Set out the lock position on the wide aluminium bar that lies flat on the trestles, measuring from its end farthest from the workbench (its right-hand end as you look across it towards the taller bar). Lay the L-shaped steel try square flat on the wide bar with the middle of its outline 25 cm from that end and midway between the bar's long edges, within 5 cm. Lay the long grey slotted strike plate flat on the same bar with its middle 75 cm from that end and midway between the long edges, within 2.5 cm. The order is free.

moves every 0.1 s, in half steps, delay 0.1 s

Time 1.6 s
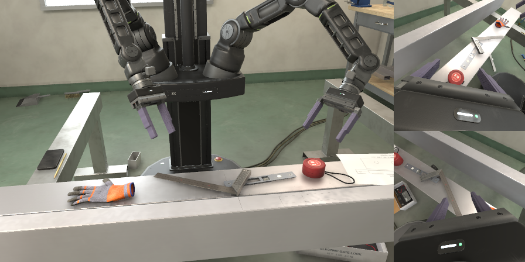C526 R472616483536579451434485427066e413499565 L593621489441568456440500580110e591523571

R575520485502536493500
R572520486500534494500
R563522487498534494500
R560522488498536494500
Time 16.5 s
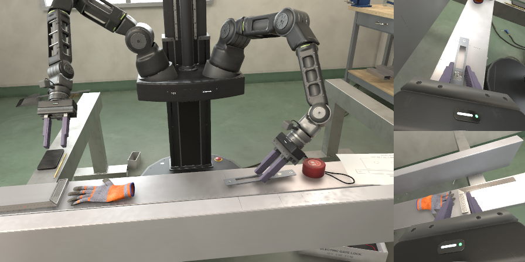C526 R384622482506567426400501492041e378516592 L544653480432572486479500598033e578543547

L498472507
hold
hold
hold
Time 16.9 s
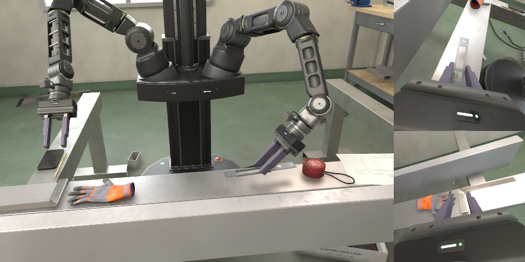C526 R384622482506567426400501492041e378516592 L544647481432572486480500598033e578538549

L477498500
L450498497500502500500
L430498496500504500500
L419498496500504500500
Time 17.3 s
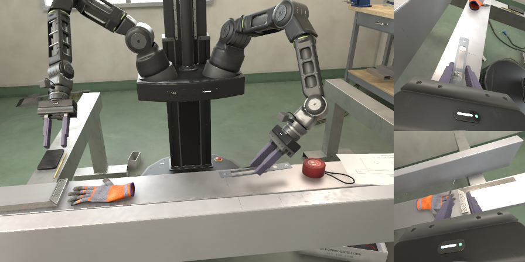C526 R384622482506567426400501492041e378516592 L539647480432572486480500598033e576538548

L409496496500506500500
L400496495500508500500
L397498494499506498500
L398500495497506499500
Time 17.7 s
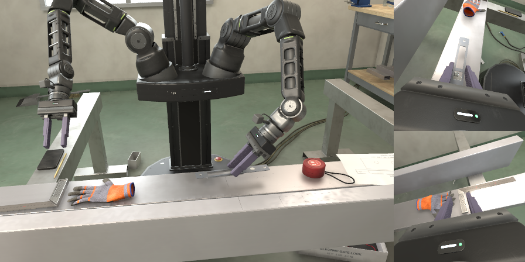C526 R384622482506567426400501492041e378516592 L519647479431572490485499599033e568537544

L400498495498506501500
L402498494500506500500
L409502496500504500500
L421510495500502500500
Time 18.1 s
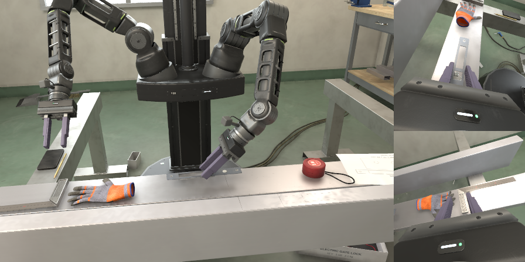C526 R384622482506567426400501492041e378516592 L496647477431572493490500599033e557538540

L443522496
L465532498
L485530499
L496524501498500501500
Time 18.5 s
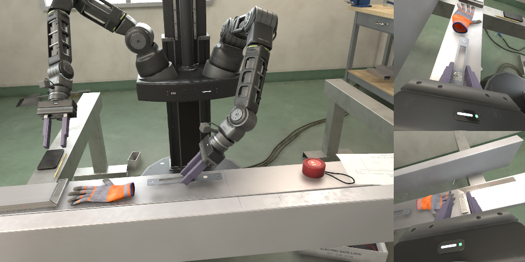C526 R384622482506567426400501492041e378516592 L483652476432573494491500600033e550543537

L501512502
L503502501
hold
hold
L503500501500500500522
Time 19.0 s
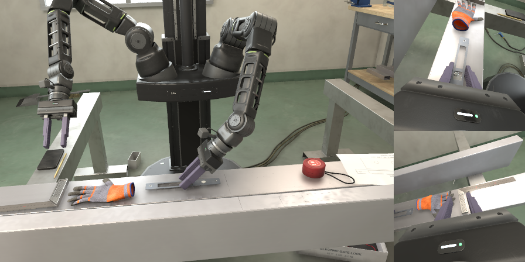C526 R384622482506567426400501492041e378516592 L482656476431572494491500600033e549546536

hold
hold
hold
hold
hold
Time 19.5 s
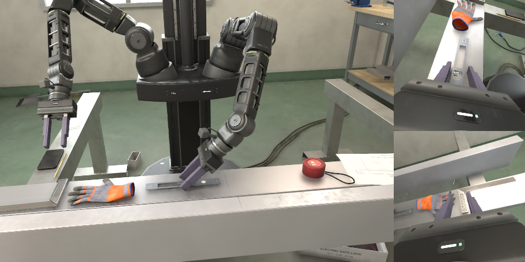C526 R384622482506567426400501492041e378516592 L482656476431572494491500600052e550546536

hold
L501500502
L505490502
L510470505
L520446508
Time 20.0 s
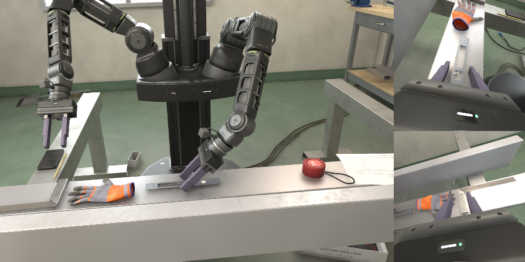C526 R384622481506567426400501492041e378516592 L482655476431572494491500600055e550545536

L532432512
L546424515500502504500
L559422521500502506500
L566424522500500506500
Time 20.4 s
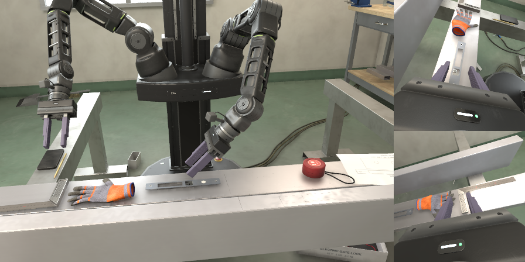C526 R384622482506567426400501492041e377516592 L489641478431572493491500600055e555534541

L563430521
L554442518501502504500
L544456514501502504500
L527472509
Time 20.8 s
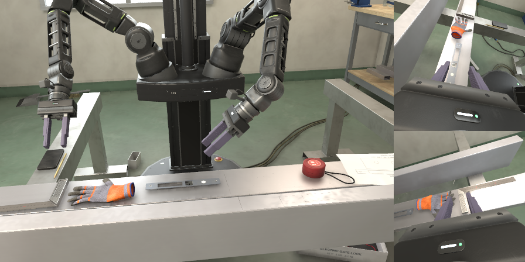C526 R384622482506567426400501492041e377517592 L503627482428569493491500600055e563523549

L513488506
hold
hold
hold
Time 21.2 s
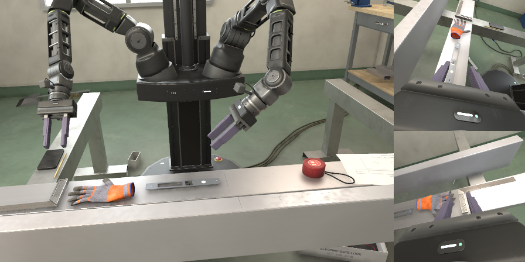C526 R384622481506567426400501492041e378516592 L506623484428569494491500600055e565521551

hold
hold
hold
hold
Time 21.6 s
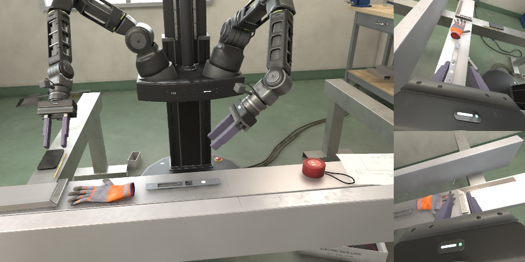C526 R384622481506567426400501492041e378516592 L506623484428569494491500600055e565521551

hold
hold
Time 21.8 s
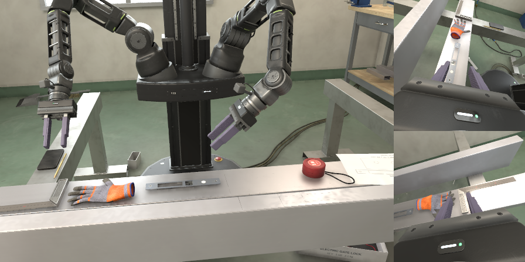C526 R384622482506567426400501492041e378516592 L506623484428569494491500600055e565521551

hold
hold
hold
hold
hold
hold
hold
hold
hold
L501498502
done
